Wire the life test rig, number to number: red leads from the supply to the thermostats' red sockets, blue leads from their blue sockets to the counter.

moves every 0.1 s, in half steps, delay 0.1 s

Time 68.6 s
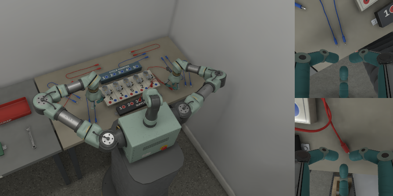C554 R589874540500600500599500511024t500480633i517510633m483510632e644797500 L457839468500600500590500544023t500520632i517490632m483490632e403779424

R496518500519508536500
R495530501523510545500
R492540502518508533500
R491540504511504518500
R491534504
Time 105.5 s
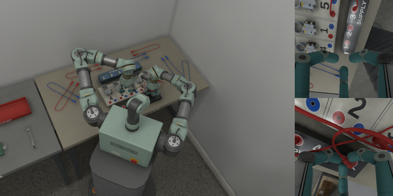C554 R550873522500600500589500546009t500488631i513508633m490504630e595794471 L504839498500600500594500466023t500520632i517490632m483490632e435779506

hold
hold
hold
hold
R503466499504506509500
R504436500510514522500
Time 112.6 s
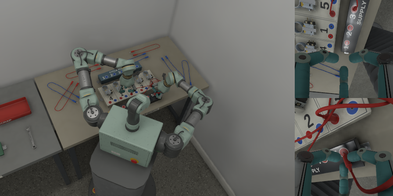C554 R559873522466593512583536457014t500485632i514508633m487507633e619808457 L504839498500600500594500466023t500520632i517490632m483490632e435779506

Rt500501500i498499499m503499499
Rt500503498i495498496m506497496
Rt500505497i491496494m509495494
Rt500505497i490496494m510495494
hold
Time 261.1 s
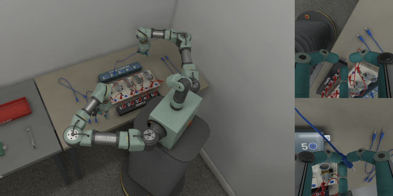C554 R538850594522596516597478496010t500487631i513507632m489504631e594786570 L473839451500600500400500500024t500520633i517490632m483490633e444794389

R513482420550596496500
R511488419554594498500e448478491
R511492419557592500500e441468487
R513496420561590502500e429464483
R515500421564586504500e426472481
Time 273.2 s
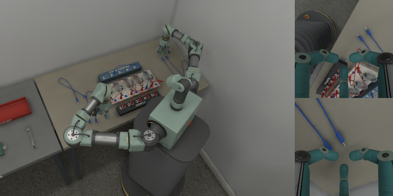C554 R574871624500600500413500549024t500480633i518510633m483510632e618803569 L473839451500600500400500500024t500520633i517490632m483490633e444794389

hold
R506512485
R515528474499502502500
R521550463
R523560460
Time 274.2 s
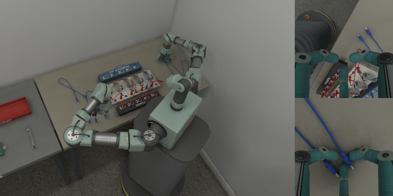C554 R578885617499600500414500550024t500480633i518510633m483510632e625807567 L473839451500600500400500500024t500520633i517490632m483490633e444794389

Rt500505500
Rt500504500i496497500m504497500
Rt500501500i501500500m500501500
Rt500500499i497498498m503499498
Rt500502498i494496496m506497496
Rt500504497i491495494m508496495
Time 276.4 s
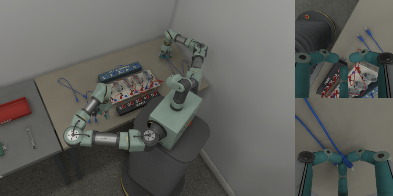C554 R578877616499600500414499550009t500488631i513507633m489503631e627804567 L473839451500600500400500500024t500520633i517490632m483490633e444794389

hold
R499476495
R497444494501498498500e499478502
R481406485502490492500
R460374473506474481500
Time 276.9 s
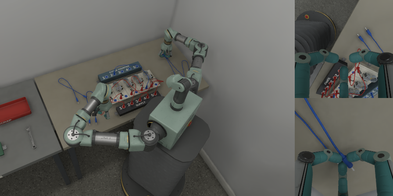C554 R577872616500600500413500550009t500488631i513507633m489503631e627803567 L473839451500600500400500500024t500520633i517490632m483490633e444794389

R434366458508454466500
R415378447508434449500
R402404437505422438500
R399432435500416431500e338420514
R397456434491416426500e316418499
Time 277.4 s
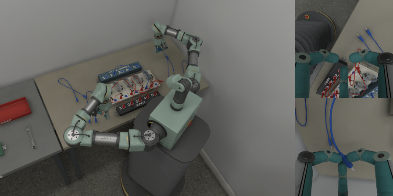C554 R563849607527596510404526513009t500488631i513507633m489503631e614793570 L473839451500600500400500500024t500520633i517490632m483490633e444794389

R400474436484420422500e299426482
R400494434478426421500e282448463
R394518431473430418500e270486443
R396548432471440426500e275526430
R403580436473454439500e303570425
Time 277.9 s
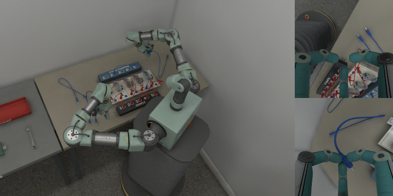C554 R543846595566571526441570460009t500488631i513507633m489503631e574779566 L473839451500600500400500500024t500520633i517490632m483490633e444794389

R426596449480472459500
R455594465490486478500
R480570482
R497540494
hold
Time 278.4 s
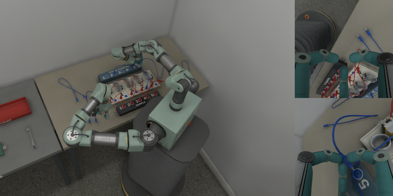C554 R530863586577556530467576444009t500488631i513507633m489503631e546794554 L473839451500600501400500500024t500520633i517490632m483490633e444794389

hold
hold
hold
hold
hold
R505498499
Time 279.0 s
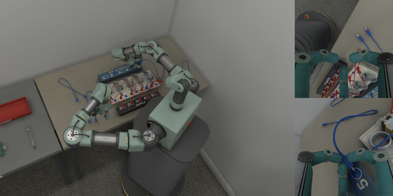C554 R530865586577557531466576444009t500488631i513507633m489503631e545795554 L473839451500600501400500500024t500520633i517490632m483490633e444794389

hold
R504498500
hold
hold
hold
R499508497
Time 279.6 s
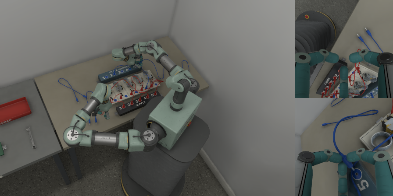C554 R530865587576557531466576444009t500488631i513507633m489503631e545795554 L473839451500600500400500500024t500520633i517490632m483490633e444794389

R495518497499500502500
R492522498
R490516497
R489506496498498499500
R487500495496496500500
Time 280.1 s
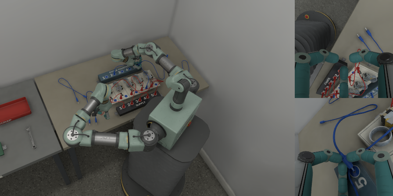C554 R529868587576557530466575444009t500488631i513507633m489503631e544798553 L473839451500600500400500500024t500520633i517490632m483490633e444794389

R483494493491494504500
R478494490486494508500
R474496490481494517500
R473502491478496522500m506502496
R483504493481498526500
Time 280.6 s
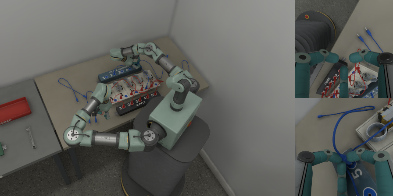C554 R524868585572564528464568436009t500488631i513507633m490501631e543798552 L473839451500600501400500500024t500520633i517490632m483490633e444794389

R492506493485500526500
R503502495487500532500
R506502497486500536500t500505498i490495494m504499499
R507502499485500542500
R506502501483500546500
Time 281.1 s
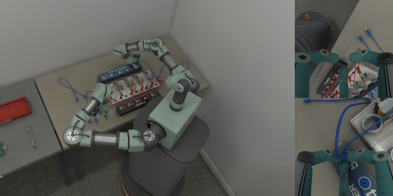C554 R522869584556580520452552429007t500487631i512507633m494504628e552796559 L473839451500600501400500500024t500520633i517490632m483490633e444794389

R505502503483500546500
R504502505482500547500
R503502502483500546500
R503502502483500546500
R505502499483500546500
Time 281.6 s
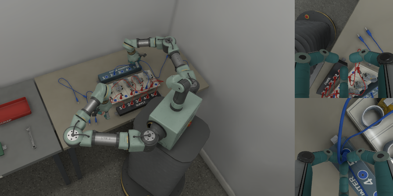C554 R522869585528596510440525424007t500487631i512507633m494503629e572797567 L473839451500600501400500500024t500520633i517490632m483490633e444794389

R508502498484502544500
R511500497488500537500
R512500495491500527500
R509500496495500518500
hold
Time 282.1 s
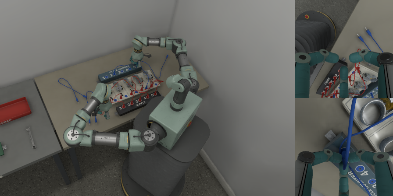C554 R522869584502600501436502423007t500488631i511508633m493504630e589801571 L473839451500600500400500500024t500520633i517490632m483490633e444794389

Ri492492494m504498497
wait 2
R505500496t500502499i496496497m502499499
R505498496t500500499i499500500m501500500
Rt500498500i501501500m499501500
R505496496t500497500i503501500m497502500
R505484496i503501500
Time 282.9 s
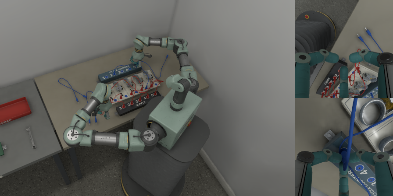C554 R523869584500600500436499423009t500486631i511509633m492504630e592802571 L473839451500600500400500500024t500520633i517490632m483490633e444794389

R504474498
R502472497
Rm498501501
Rt500500501i500499500m497502502
Rt500503501i496496499m500500502
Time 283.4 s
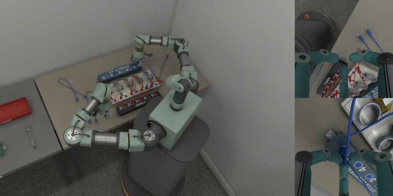C554 R523866584500600499436499423014t500485631i514510633m489506630e593801571 L473839451500600500400500500024t500520633i517490632m483490633e444794389

Rt500504501m501499502
Rt500502499i496497497m502499499
Rt500508495i489493491m511494492
R501498498t500502499i496497498m504498498
R501504498t500507496i491494494m509495494
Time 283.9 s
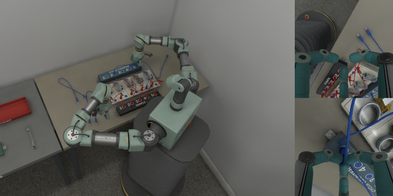C554 R523866584500600499436499423002t500490630i508505629m493504629e593800571 L473839451500600500400500500024t500520633i517490632m483490633e444794389

R501510498t500507496i491494494m508495494
R501516498t500507496m508496494
R501522498
R503528499
R503530499t500506497i492495495m507496496
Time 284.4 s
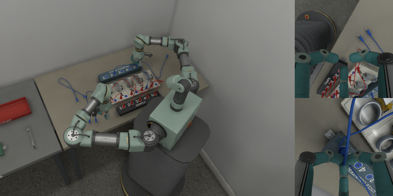C554 R523867584499600500436499423002t500490630i508505630m493504629e593801571 L473839451500600501400500500024t500520633i517490632m483490633e444794389

R504526498
hold
Ri491494494m508495495
Rt500507496i490494493m509495494
hold
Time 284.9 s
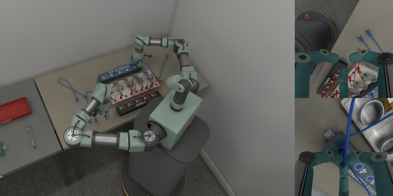C554 R523868584499600500436499423003t500490630i508505630m493504630e592802571 L473839451500600501400500500024t500520633i517490632m483490633e444794389

hold
R504506498t500505497i492495494m507496495
R504496498500500500500t500495500i502501499m497502500
R504492498t500485503i514508502m485509503
R504488498t500480504i518510502m481511503
R502474497i517509503m483510503
R502460497i509505501m491505501
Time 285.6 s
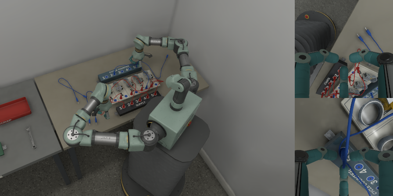C554 R523868584499600500436499423033t500474633i521512632m479512632e593802571 L473839452500600500400500500024t500520633i517490632m483490633e444794389

R508440502
R521422512t500500499
R549410535500502500500
R579410559500508500500t500502499i496498500m504498500
R610428581498528499500t500510499i491495500m509495500
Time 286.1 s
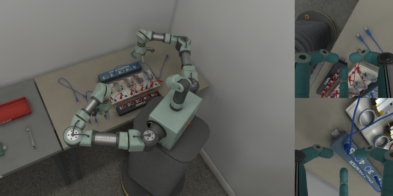C554 R527854587499600500435499424045t500470633i526515633m474515633e596796571 L473839451500600500400500500024t500520633i517490632m483490633e444794389

R628450594498550499500t500507500
R637476599498572499500t500505500i496497500m504497500
R639494600500588500500t500502500i497498500m503498500
R639514600501598498500t500502500
R637528599499602497500t500503500
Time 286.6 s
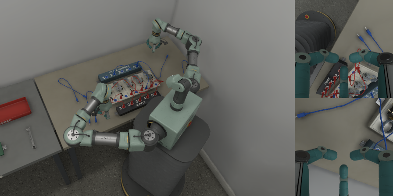C554 R554847608498600499409498458027t500477633i518510633m482510633e613793570 L473839451500600500400500500024t500520633i517490632m483490633e444794389

R635544598499600497500t500503498i493496497m507496497
R628558594501594498500t500501500i499500500m500501500
R615574581501574498500i501501500m499501500
R596586566501552498500
R567584545501528498500
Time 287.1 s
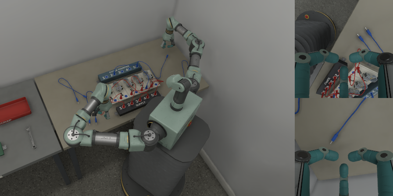C554 R580859628499600499403500523022t500480632i516509632m484510632e619798569 L473839451500600500400500500024t500520633i517490632m483490633e444794389

R538572526503514499500
R517544510
hold
R502504497
hold
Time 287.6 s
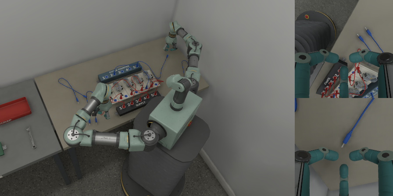C554 R587871633500600499405500532024t500480633i517510632m483510632e617803569 L473839451500600500400500500024t500520633i517490632m483490633e444794389

hold
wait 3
R499494495
hold
hold
hold
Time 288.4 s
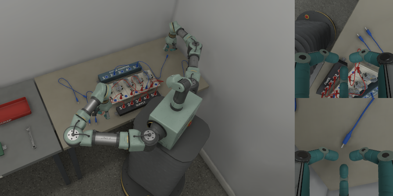C554 R587871633500600500405500531024t500480633i517510632m483510632e617803569 L473839451500600500400500500024t500520633i517490632m483490633e444794389

R496510484501498498500
R491526472501496498500
R490548462
R489560459500496500500
R491558467
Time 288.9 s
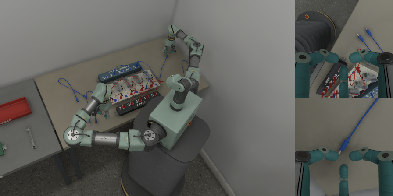C554 R585876629501600500405500530024t500480633i517510632m483510632e620805568 L473839451500600500400500500024t500520633i517490632m483490633e444794389

R495548476
R498534487
R499522493t500504500i497498500m503498500
Rt500505500i496498500m504498500
R499502497t500505500i496498500m504498500
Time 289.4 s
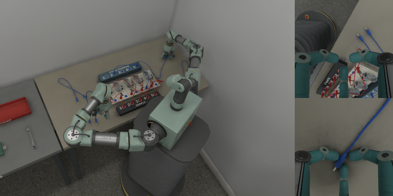C554 R584885625500600500404500529021t500482633i516510632m484509632e622808568 L473839451500600500400500500024t500520633i517490632m483490633e444794389

Rt500504500i496498500m504498500
Rt500499500i496497500m499500500
Rt500500499i499499499m501499499
Rt500503498i496497497m505497497
R502500497t500506497i494496495m508495495
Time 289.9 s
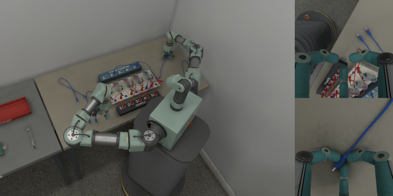C554 R584886625500600500404500529015t500484632i512507632m486508632e621809568 L473839451500600500400500500024t500520633i517490632m483490633e444794389

Rt500507497i493496495m508495495
hold
hold
Ri496496497
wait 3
R499488497
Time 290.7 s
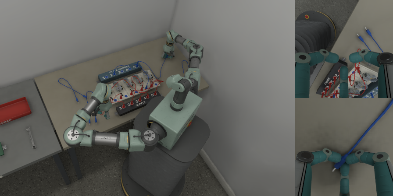C554 R584886625500600500404500529009t500486632i509507630m490508630e621809568 L473839451500600500400500500024t500520633i517490632m483490633e444794389

R499476497
R501452498
R502438497
R502446497
R500468496
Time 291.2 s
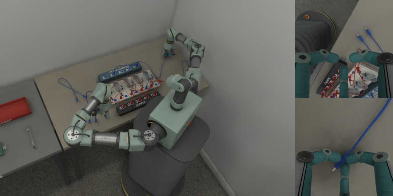C554 R584879626500600500404500529009t500486632i509507630m491508630e623806568 L473839451500600500400500500024t500520633i517490632m483490633e444794389

hold
hold
hold
hold
R496464491
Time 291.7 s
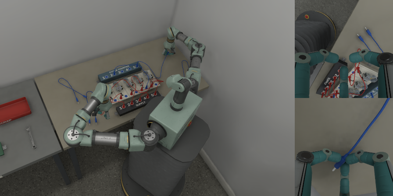C554 R584877626500600500404500529009t500486632i509507630m491508630e623805568 L473839451500600500400500500024t500520633i517490632m483490633e444794389

R490430481501494498500
R476396454506476494500
R459384426508454486500
R445392402511430476500
R439410389511414469500e492464502 Le501502503
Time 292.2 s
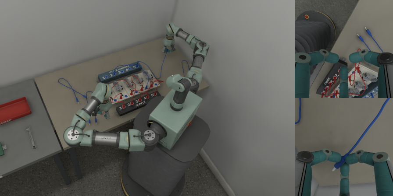C554 R580861618504600503401504513009t500486632i509507630m491508630e628800567 L473839451500600500400500500024t500520633i517490632m483490633e444794389

R436434386509404464500e473464507
R435450385505402459500
R435464387501402454500
R435472387497404452500
R435478387492406449500e396444517
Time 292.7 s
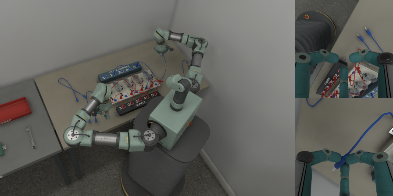C554 R567849595525595519419531449009t500486632i509507630m491508630e623793568 L473839451500600500400500500024t500520633i517490632m483490633e444794389

R436484386487408446500e376436512
R436488386484410443500e356426503
R438494387481412441500e341432492
R436502386477416439500
R436508386472420436500
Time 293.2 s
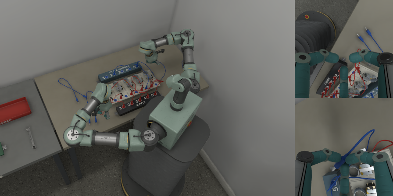C554 R554846572544584533484544411009t500486632i509507630m491508630e598780570 L473839451500600500400500500024t500520633i517490632m483490633e444794389

R434514382470424432500
R431522378468426431500
R428536372464430429500
R427550369463436431500
R432568376469452445500
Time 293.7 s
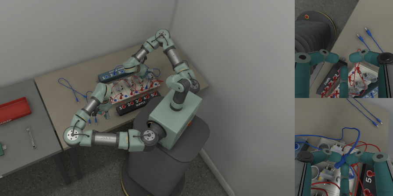C554 R540851548560566546550514414009t500486632i509507630m491508630e558776559 L473839451500600500400500500024t500520633i517490632m483490633e444794389

R442582391478468462500
R460584424488484481500
R479574456493492492500
R493548480
R499524493
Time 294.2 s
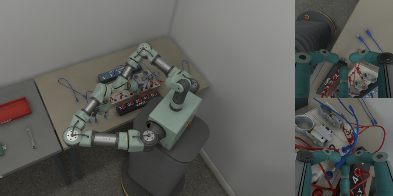C554 R530866530565557550566490425009t500486632i509507630m492508630e532790542 L473839451500600501400500500024t500520633i517490632m483490633e444794389

hold
hold
hold
hold
R501510498
R498522496500500500500
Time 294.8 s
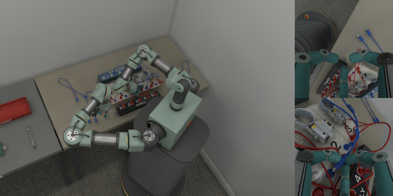C554 R530868529565558550566490426008t500486632i509507630m492508630e531792541 L473839451500600501400500500024t500520633i517490632m483490633e444794389

R497526494
R495518493
R493508492502502501500
R488500489504504505500
R484496484505506512500t500506497i495496497m502494498
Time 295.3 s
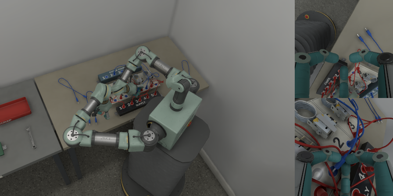C554 R529872528565558550566490426008t500486632i509507630m494508629e529796540 L473839451500600501400500500024t500520633i517490632m483490633e444794389

R479494481504506518500e500506500
R476498477498506524500
R476502477492504530500
R483504486489502528500
R491504492485502526500
